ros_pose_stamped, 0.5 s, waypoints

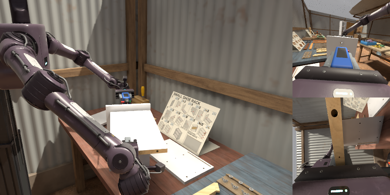R 450 -438 318, 9 100 2, 1 1 -100, 16. L 519 37 325, -7 -100 1, -100 7 0, 42. Base. Camera 345 -1116 711, 23 92 -31, 97 -24 1
right_pose: {position: {x: 0.4500, y: -0.4379, z: 0.3176}, orientation: {x: -0.701, y: 0.030, z: -0.033, w: 0.712}}
right_gripper: {position: 0.0159}
left_pose: {position: {x: 0.5189, y: 0.0367, z: 0.3247}, orientation: {x: 0.478, y: -0.515, z: 0.486, w: 0.520}}
left_gripper: {position: 0.0418}
base: {forward: 0.0000, left: 0.0000, turn_left: 0.000}

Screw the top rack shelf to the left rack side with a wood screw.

right_pose: {position: {x: 0.4521, y: -0.4306, z: 0.3167}, orientation: {x: -0.706, y: 0.024, z: -0.035, w: 0.707}}
right_gripper: {position: 0.0000}
left_pose: {position: {x: 0.5135, y: 0.0160, z: 0.3276}, orientation: {x: 0.471, y: -0.516, z: 0.485, w: 0.526}}
left_gripper: {position: 0.0318}
base: {forward: 0.0000, left: -0.0001, turn_left: -0.001}
